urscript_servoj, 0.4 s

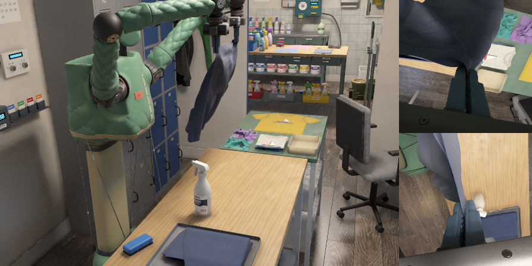R joints 148 40 -119 102 -45 93 -37, 655 -178 1546, -1 3 -100, 100 -1 -1, 3. L joints 147 38 -117 101 133 -95 53, 659 167 1547, -1 0 -100, 1 100 0, 3. Torso joints 782. Base. Camera 1237 -2026 1861, -32 88 -35, 94 33 -3
servoj([2.5914, 0.6913, -2.0751, 1.7784, -0.7899, 1.6254, -0.6394]) # right
rq_move(248) # right
servoj([2.5645, 0.6704, -2.0424, 1.7652, 2.3296, -1.6502, 0.9263]) # left
rq_move(247) # left
set_torso([0.782])
set_base([0.000, 0.000, 0.0000])

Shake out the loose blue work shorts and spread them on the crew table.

servoj([2.5817, 0.7913, -2.1306, 2.0831, -0.8721, 1.4483, -0.5023]) # right
rq_move(255) # right
servoj([2.5500, 0.7716, -2.0946, 2.0724, 2.2495, -1.4748, 1.0694]) # left
rq_move(255) # left
set_torso([0.783])
set_base([0.000, 0.000, 0.0001])
